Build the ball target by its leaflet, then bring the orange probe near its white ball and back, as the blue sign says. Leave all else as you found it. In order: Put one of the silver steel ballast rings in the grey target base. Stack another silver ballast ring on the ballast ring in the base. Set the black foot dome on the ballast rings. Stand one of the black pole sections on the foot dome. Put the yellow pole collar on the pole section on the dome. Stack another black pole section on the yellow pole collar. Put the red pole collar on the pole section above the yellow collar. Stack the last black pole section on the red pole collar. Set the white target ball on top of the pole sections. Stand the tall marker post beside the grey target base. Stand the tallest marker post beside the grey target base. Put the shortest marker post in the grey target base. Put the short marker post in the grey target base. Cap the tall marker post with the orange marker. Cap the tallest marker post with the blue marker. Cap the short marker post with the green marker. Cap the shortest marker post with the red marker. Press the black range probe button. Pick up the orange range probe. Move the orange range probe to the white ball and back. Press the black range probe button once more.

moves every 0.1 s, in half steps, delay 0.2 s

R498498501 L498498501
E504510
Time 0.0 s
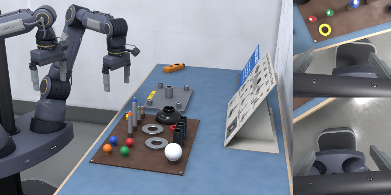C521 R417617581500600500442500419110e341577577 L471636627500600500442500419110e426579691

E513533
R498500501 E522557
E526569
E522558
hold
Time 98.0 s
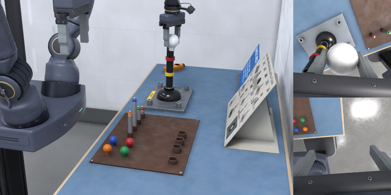C521 R455562497500600500476500403110e387524530 L526603665500600500431500427056e450529679

L498484592
L500494574
L499504546
L499510522
L498508506
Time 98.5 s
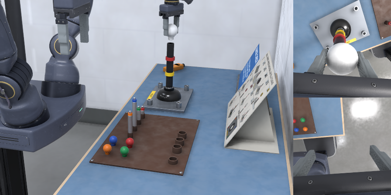C521 R455562498500600500476500403110e387524530 L526598690500600499432499427056e449530684

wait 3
L498498500
hold
L498498498
hold
L496498498
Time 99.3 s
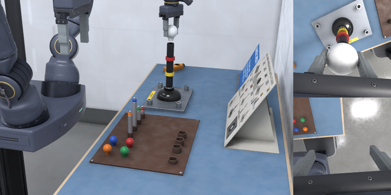C521 R455562498500600500476500403110e387524530 L526599693500600500432500427056e449531684

hold
hold
L498508500
L498516500
L498522500
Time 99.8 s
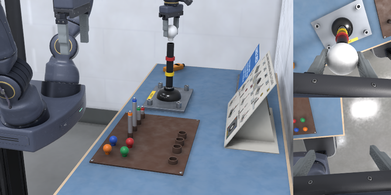C521 R455562498500600500476500403110e387524530 L526600693500600500432500427056e449531684

L498522500
L498520500
L498518500
L498516500
L498514500
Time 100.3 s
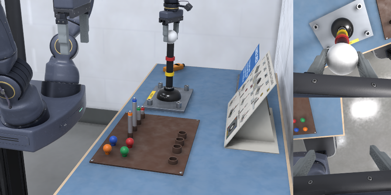C521 R455562498500600500476500403110e387524530 L526606693500600500432500427056e450531685

L498514500
hold
L498506500
L498498500
L498492500
L498488500
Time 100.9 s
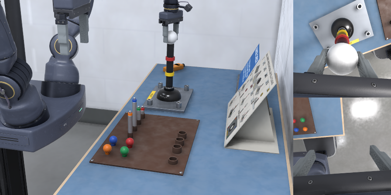C521 R455562497500600500476500403110e387524530 L526606693500600500432500427056e450531685

L496488500
hold
hold
hold
L498502500
L498506500
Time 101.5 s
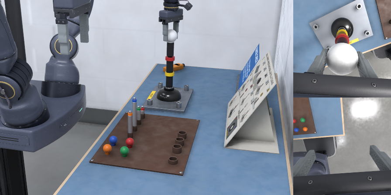C521 R455562498500600500476500403110e387524530 L526604693500600500432500427056e449531685

L498508500
L498508502500500500524
hold
L498500500
hold
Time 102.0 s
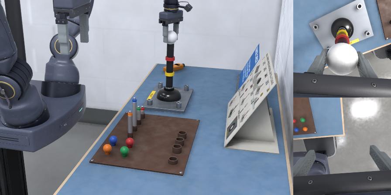C521 R455562497500600500476500403110e387524530 L526606693500600500432500427056e450531685

hold
hold
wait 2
L498486500
L498470500
L496446498
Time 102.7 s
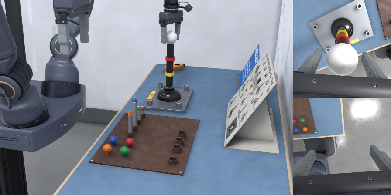C521 R455562498500600500476500403110e387524530 L526606693500600500432500427080e450531685

L496430496500500500460
L493428484
L488442465
L481464445
L476488430
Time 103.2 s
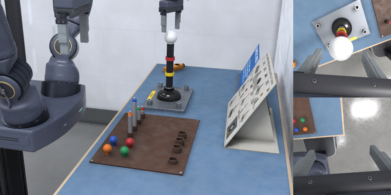C521 R455562498500600500476500403110e387524530 L526592691500600500432500427077e448530684

L471514418
L467532410
L464542408
L462548408
L461550414
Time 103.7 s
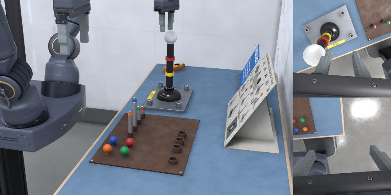C521 R455562497500600500476500403110e387524530 L519591672500600500432500427040e442527681

L461552415
L461552415
L461554414
L459552411
L459550413
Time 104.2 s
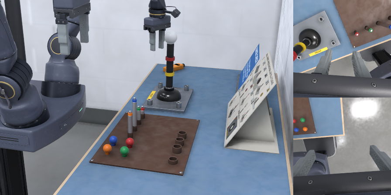C521 R455562497500600500476500403110e387524530 L509605648500600500432500427040e440526679

L459548413
L461548414
L461548412
L461550412
L463552416
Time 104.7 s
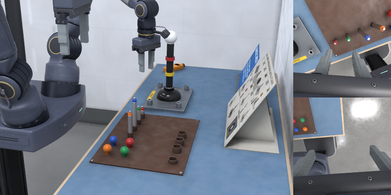C521 R455562497500600500476500403110e387524530 L499619624500600500432500427040e447526672

L463554420
L464554428
L466554440
L472542460e524516463
L481526479
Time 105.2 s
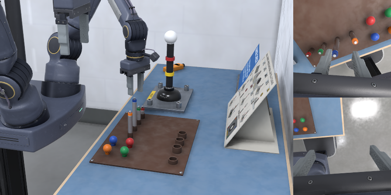C521 R455562497500600500476500403110e387524530 L489634601500600501432500427040e458530657

L490512493
hold
hold
L500498502
hold
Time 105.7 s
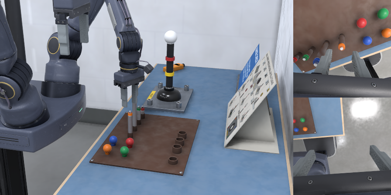C521 R455562497500600500476500403110e387524530 L484641595500600500432500427040e461532651

hold
hold
L500498504
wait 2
L498500502
hold
L498504502
L498512502
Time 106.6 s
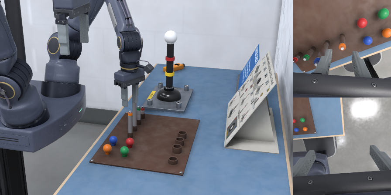C521 R455562497500600500476500403110e387524530 L485641595500600500432500427040e461532651

L498524502
L498538500
L500548502
L500552502
L498544502
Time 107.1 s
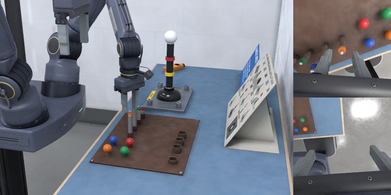C521 R455562497500600500476500403110e387524530 L485648595500600500432500427040e464534648

L498532502
L498516500
hold
hold
L500498502500500500467
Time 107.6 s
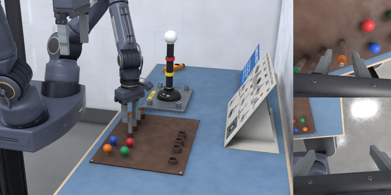C521 R455562497500600500476500403110e387524530 L485657595500600500432500427040e468538643

hold
hold
hold
hold
hold
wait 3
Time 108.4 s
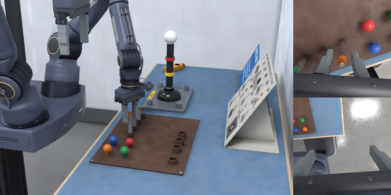C521 R455562497500600500476500403110e387524530 L485657595500600500432500427029e468538643

hold
L498496502
L498488502
L498478502
L500462502
L502450504
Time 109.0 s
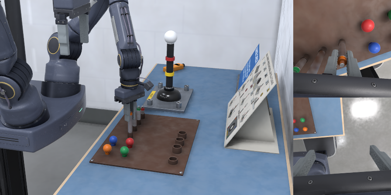C521 R455562497500600500476500403110e387524530 L485656595500600500432500427016e468538643

L509446511
L517452515
L517466515
L513480515
L508490508
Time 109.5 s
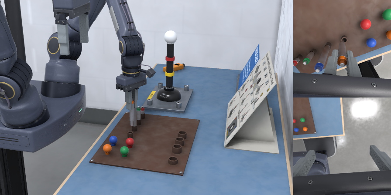C521 R455562497500600500476500403110e387524530 L486645596500600500432500427016e463533650

hold
L498498502
hold
hold
hold
L510498507
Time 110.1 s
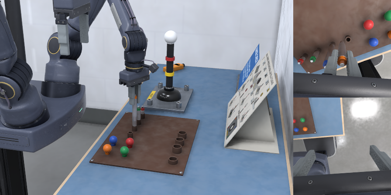C521 R455562497500600500476500403110e387524530 L489641599500600500432500427016e462533653

L525496518
L542490541
L552484561
L555478579
L554474593500500498500
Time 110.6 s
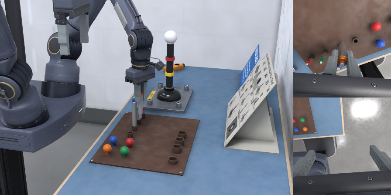C521 R455562497500600500476500403110e387524530 L494641603499600500432500427016e463533655

L552472595
L550470595
L552470593
L556472594
L558472594
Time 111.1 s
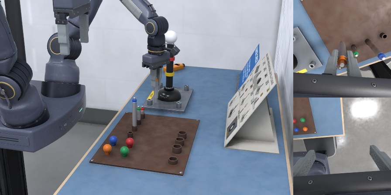C521 R455562497500600500476500403110e387524530 L510633628500600500432500427016e459532669

L559474592
L561474592
L561478590
L561482588
L563484590
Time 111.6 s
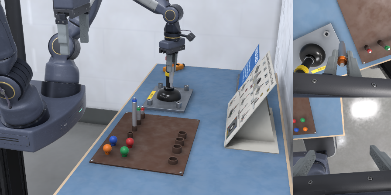C521 R455562497500600500476500403110e387524530 L527626653500600500432500427016e460534677

L563490592
L559494592
L556502596
L550510597
L538522596
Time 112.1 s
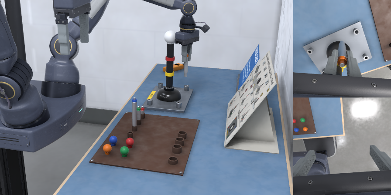C521 R455562497500600500476500403110e387524530 L544624678500600500432500427016e468542682

L528534600
L510546597
L497554590e509542543
L483560579
L476560561
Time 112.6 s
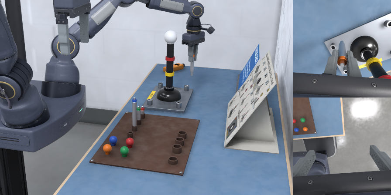C521 R455562498500600500476500403110e387524530 L552633704500600500432500427016e477555689

L480548537
L489532515
L494514502
L496502500
hold
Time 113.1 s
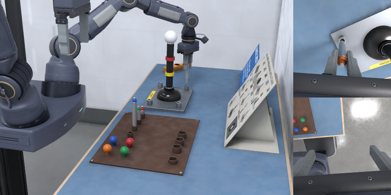C521 R455562498500600500476500403110e387524530 L549646716500600500432500427016e477561697

L498498500
hold
hold
L498496498
L498496496
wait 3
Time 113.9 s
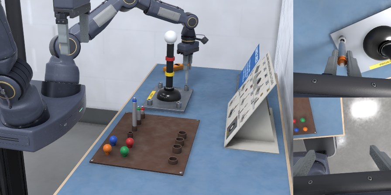C521 R455562498500600500476500403110e387524530 L549646716500600500432500427016e477561697

L496506500
L496516500
L498522500
L500522500
L498520500
L496520500
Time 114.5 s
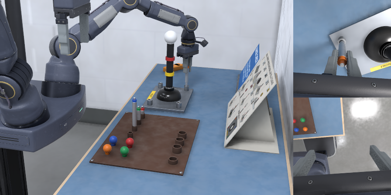C521 R455562498500600500476500403110e387524530 L548650716500600500432500427016e477562697

L498516500
L498512500500500500522
hold
L498500500
hold
hold
